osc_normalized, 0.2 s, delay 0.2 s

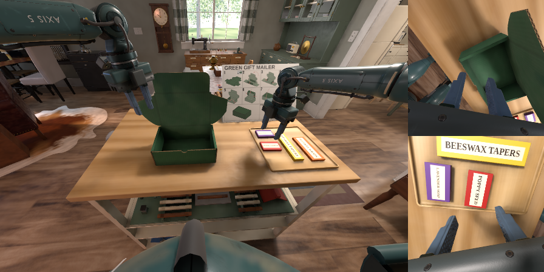R 534 -303 944, -1 1 -100, -95 -32 1, 63. L 516 160 1075, -2 -10 -99, 77 -63 5, 34. Base. Camera 114 -6 1283, 77 -5 -64, -6 -100 0

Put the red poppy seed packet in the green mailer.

[0.002, -0.039, -0.007, -0.011, 0.002, -0.167, -0.14, 0.185, 0.144, 0.051, -0.110, 0.065, 0.329, 0.38, 0.000, 0.000, 0.000]
